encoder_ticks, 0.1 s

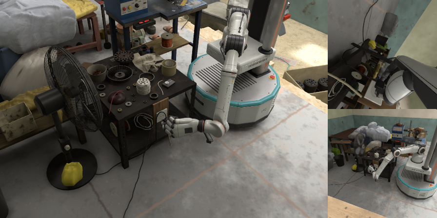R joints -42 81 65 125 -98 -87, 678 182 313, 9 -97 -21, 100 9 2, 12, tips 22 42 176, 23 87 178, 9 64 89, -15 61 79, -31 59 73. Torso joints 100. Camera 1324 1106 1447, -41 -61 -68, -84 55 1
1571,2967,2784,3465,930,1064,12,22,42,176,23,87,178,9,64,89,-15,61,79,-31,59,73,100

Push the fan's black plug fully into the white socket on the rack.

1572,2958,2804,3470,924,1074,0,27,81,161,29,48,161,9,64,89,-14,61,80,-31,59,73,100
